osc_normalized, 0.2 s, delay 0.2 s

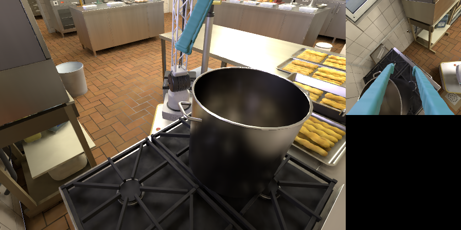R 712 51 373, 33 -40 -85, -92 8 -39, 96. Camera 1361 61 589, -78 -7 -63, -8 100 -1

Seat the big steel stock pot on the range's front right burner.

[0.140, 0.017, 0.035, 0.165, -0.047, -0.150, 0.60]
